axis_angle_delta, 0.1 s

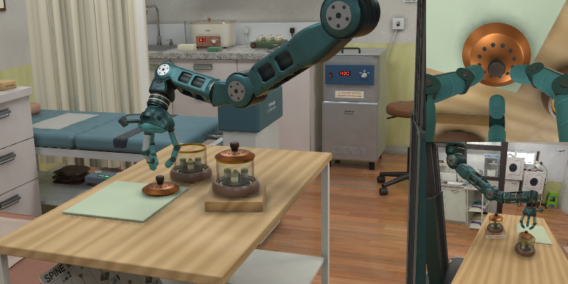R 596 -186 892, 0 0 -100, -37 -93 0, 33, tips 0 -25 153, 22 12 153, -21 12 153. Base. Camera 86 1529 1385, 20 -95 -24, -98 -19 -4

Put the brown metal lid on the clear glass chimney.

position: 0.0 0.0 -0.2; rotation: 0.49 0.25 -0.83 0.1; gripper: 3.3; index: 0.0 0.0 0.0; middle: 0.0 0.0 0.0
base: 0.0 0.0 0.0
